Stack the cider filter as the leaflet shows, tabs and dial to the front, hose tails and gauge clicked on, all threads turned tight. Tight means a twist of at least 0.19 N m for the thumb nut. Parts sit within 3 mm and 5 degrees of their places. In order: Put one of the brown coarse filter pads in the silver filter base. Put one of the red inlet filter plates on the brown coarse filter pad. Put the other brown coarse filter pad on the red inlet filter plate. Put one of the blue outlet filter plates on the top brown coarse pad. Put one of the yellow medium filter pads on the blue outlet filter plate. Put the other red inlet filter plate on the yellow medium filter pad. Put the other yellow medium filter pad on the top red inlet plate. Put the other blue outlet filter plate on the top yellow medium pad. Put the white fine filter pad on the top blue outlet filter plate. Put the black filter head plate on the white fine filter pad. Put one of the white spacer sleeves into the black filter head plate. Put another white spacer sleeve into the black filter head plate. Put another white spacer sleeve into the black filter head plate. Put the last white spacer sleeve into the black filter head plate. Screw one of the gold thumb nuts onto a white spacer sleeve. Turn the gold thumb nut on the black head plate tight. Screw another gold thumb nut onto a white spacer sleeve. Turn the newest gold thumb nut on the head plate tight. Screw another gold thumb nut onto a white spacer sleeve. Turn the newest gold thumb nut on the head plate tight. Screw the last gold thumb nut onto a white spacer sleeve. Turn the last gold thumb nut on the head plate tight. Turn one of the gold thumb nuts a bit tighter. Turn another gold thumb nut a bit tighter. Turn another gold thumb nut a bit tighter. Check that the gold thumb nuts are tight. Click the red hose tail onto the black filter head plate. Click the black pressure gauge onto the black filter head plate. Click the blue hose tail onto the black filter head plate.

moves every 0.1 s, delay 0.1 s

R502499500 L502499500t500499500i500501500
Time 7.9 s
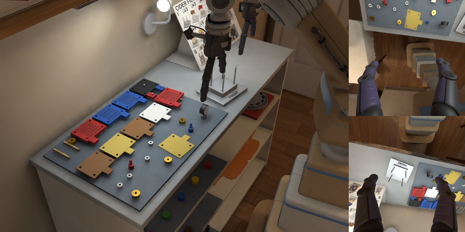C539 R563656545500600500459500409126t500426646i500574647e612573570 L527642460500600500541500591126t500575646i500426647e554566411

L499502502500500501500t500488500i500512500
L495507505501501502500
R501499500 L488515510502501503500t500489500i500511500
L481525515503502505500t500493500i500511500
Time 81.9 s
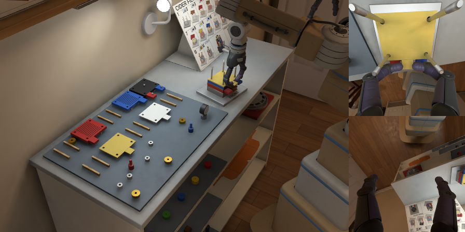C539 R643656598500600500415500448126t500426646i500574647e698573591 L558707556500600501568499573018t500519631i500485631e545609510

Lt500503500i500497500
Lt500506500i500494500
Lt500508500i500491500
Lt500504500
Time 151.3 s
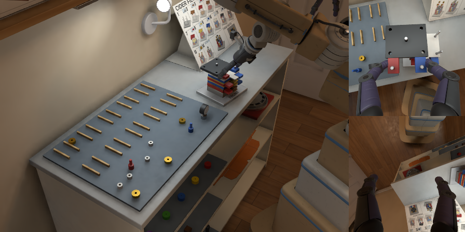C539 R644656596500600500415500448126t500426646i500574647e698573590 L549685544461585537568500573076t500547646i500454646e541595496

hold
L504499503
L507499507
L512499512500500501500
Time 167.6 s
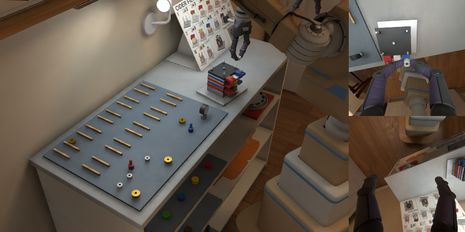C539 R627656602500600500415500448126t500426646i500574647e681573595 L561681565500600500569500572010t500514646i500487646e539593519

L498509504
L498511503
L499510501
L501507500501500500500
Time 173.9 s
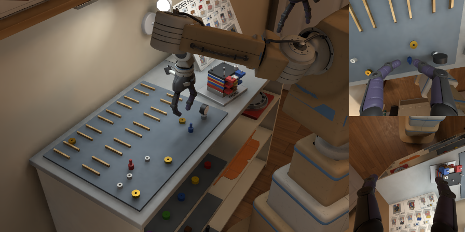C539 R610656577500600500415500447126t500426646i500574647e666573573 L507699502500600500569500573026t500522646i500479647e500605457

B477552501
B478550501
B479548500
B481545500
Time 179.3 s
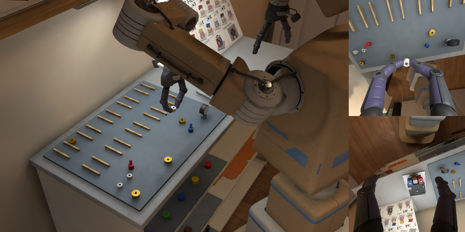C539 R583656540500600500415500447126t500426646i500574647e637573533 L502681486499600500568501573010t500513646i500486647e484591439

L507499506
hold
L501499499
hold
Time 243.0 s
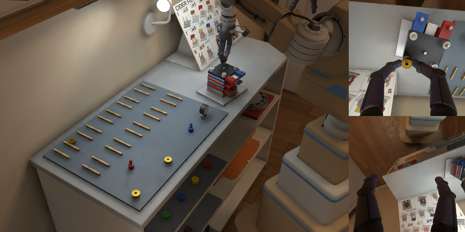C539 R624656603500600500416500446126t500426646i500574647e678573598 L549689577500600500440500420018t500517646i500483646e542600526

L501499499500553500500
L501498499500553500500
L501498499500552500500
L501499499500552500500e502501502
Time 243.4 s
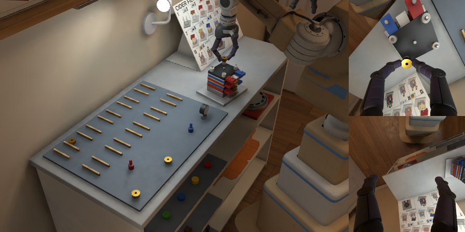C539 R624656603500600500416500446126t500426646i500574647e678573597 L549689577500600500403500478018t500517646i500483646e544597526

L501498499500552500500
L501498499500553500500e501503502
L501498498500553501500
L501499498501552500500e502501502
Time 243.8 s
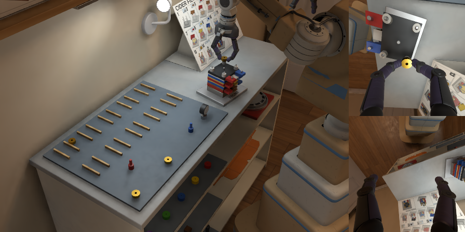C539 R624656603500600500416500446126t500426646i500574647e678573598 L549689577500600500415500552018t500517646i500483646e544596526

L501498499500552500500e502502502
L501498499500552500500e501504502
L501499499500552500500
L501498498500553500500e502501502
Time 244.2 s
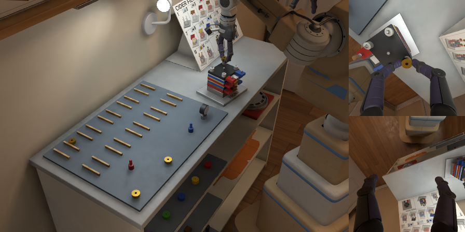C539 R624656603500600500416500446126t500426646i500574647e678573597 L549690577500600500477500597018t500517646i500483646e545596526

L501498498501552500500e499503501
L501499499501552500500
L501498499500552501500e503502503
L501498499500553501500e501505503
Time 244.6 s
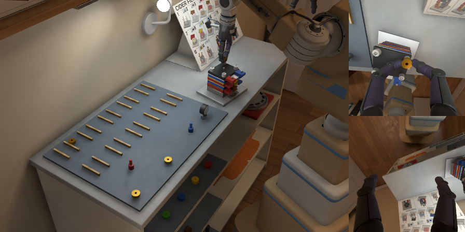C539 R624656603500600500416500446126t500426646i500574647e678573598 L549689577500600500560500580018t500517646i500483646e545596526

L501499499500552500500
L501498498500553500500e502501502
L501498498500552500500
L501498499500552500500
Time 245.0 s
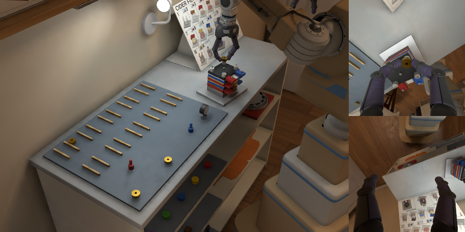C539 R624656603500600500416500446126t500426646i500574647e678573598 L549690577500600500597500523018t500517646i500483646e545595526

L501498499500548500500
L501498498500529500500
L501498499500511500500
L501498499500502500500
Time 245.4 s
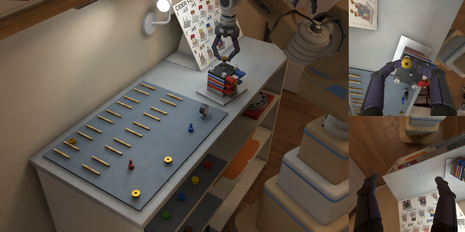C539 R624656603500600500416500446126t500426646i500574647e678573598 L549689577500600500595500468018t500517646i500483646e547593526

hold
Lt500491497i500513495
Lt500497499i500505499
Lt500501500i500499500
L501499499500498500500t500503500i500497500
L501499499500493500500t500505500i500495500
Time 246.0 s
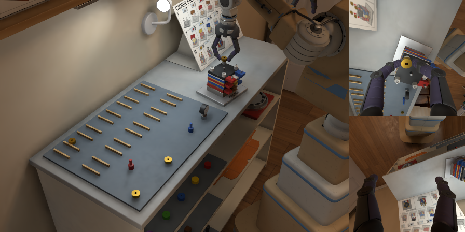C539 R624656603500600500416500446126t500426646i500574647e678573598 L549689577500600500595500468021t500519646i500481647e547593526

L501499498500475500500
L500499498500457500500i500498500
L500499499500448500500
L501499499500448500500
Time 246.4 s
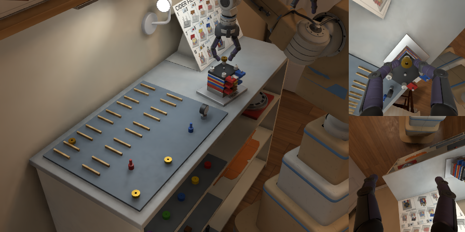C539 R624656603500600500416500446126t500426646i500574647e678573598 L549689577500600500599500513029t500523646i500477647e545595526

L501499499500448500500
L501499498500447500500
L501499498500447500500
L500499499500447501500
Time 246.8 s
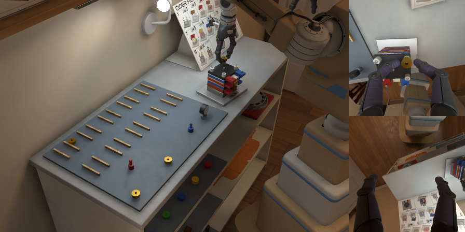C539 R624656603500600500416500446126t500426646i500574647e678573598 L550690577500600500560500580029t500523646i500477647e543599526

L500499499500448501500e501505502
L501499499500448500500e503499502
L502498499500448500500
L501498498500448500500e502501502
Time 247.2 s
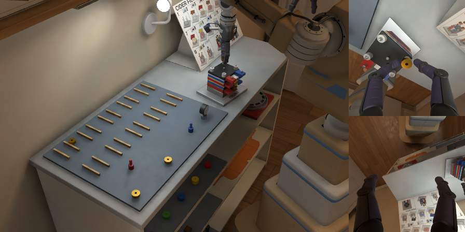C539 R624656603500600500416500446126t500426646i500574647e678573598 L549690577500600500486500599029t500523646i500477647e542601526

L501499498500447500500
L501499499500447500500e502502502
L501499499500447500500e503499502
L501498499500447500500
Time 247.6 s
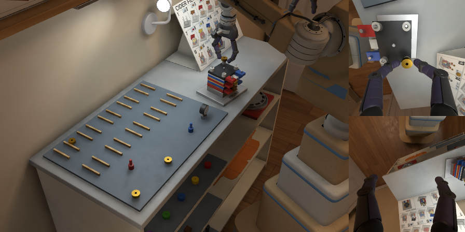C539 R624656603500600500416500446126t500426646i500574647e678573598 L549690577500600500419500559029t500523646i500477647e542602526

L501498499500448500500e501501501
L501499498500446500500
L501499498500448500500e501501501
L500499498500448500500e502499501
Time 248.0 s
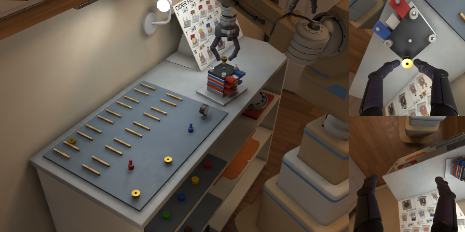C539 R624656603500600500416500446126t500426646i500574647e678573598 L549690577500600500401500484029t500523646i500477647e542602526

L501498499500447500500e502501502
L501499499500447500500e502501502
L501499499500447500500e503499502
L501499499500450500500
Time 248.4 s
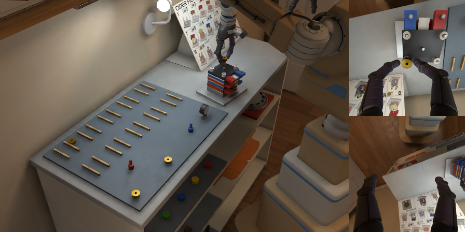C539 R624656603500600500416500446126t500426646i500574647e678573598 L549690577500600500443500418029t500523646i500477647e542602526

L501498499500470500500e501502501
L500499498500488500500
hold
Lt500494500i500506500
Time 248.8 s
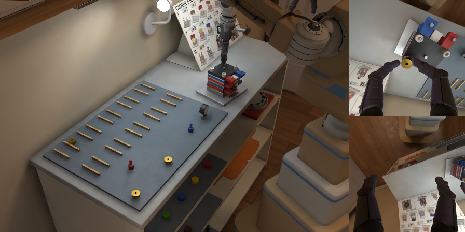C539 R624656603500600500416500446126t500426646i500574647e678573598 L549690577500600500477500403029t500523646i500477647e542602526

hold
Lt500494500
Lt500499499i500502499
Lt500495498i500508497
Lt500490496i500515494
L501498499501501500500t500487495i500519492
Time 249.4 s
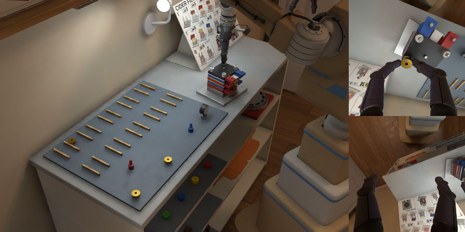C539 R624656603500600500416500446126t500426646i500574647e678573597 L549690577500600500477500403021t500519646i500481647e542602526

L501498499501506500500i500518493
L501498499500514500500
L501498499500530500500
L501498499500544500500
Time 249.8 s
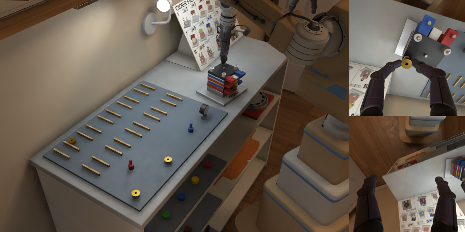C539 R624656603500600500416500446126t500426646i500574647e678573598 L549690577500600500467500406018t500517646i500483646e542601526

L501498499500550500500
L501498499500551501500e508489502
L501498499500552501500
L501498498500553500500e504496502
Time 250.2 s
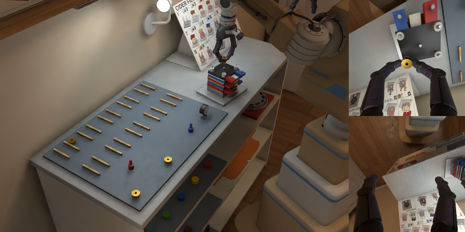C539 R624656603500600500416500446126t500426646i500574647e678573597 L549690577500600500414500450018t500517646i500483646e544598526

L501498498500553500500
L501498499500553500500e501501501
L501498499500552500500e501504502
L501498498500552500500e501503502
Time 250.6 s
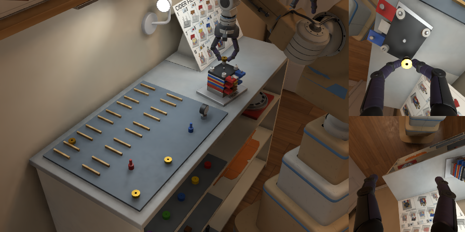C539 R624656603500600500416500446126t500426646i500574647e678573598 L549690577500600500404500527018t500518646i500483646e545596526

L501498498500552500500e502501502
L501498499500552500500e502502502
L501498499500552500500e502502502
L501498498500552500500e502501502
